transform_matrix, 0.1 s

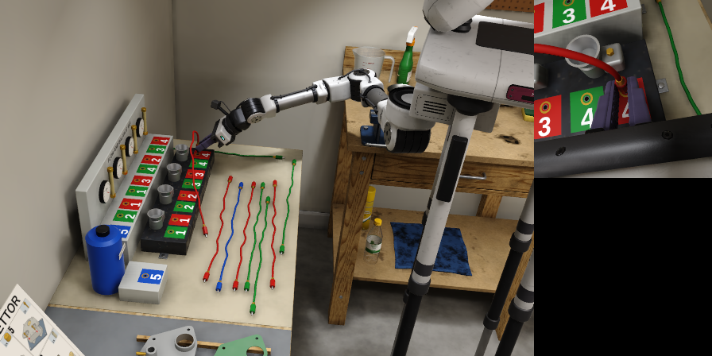R 888 -85 78, 73 19 -66, 25 -97 0, 12. Base. Camera 166 1473 1087, 25 -80 -55, -94 -33 5
matrix: 0.638 0.249 0.729 0.888 0.160 -0.969 0.190 -0.085 0.753 -0.005 -0.658 0.078; gripper: 0.012
base: 0.000 0.000 0.000

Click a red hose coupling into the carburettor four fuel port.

matrix: 0.638 0.249 0.729 0.889 0.160 -0.968 0.191 -0.085 0.753 -0.005 -0.658 0.072; gripper: 0.000
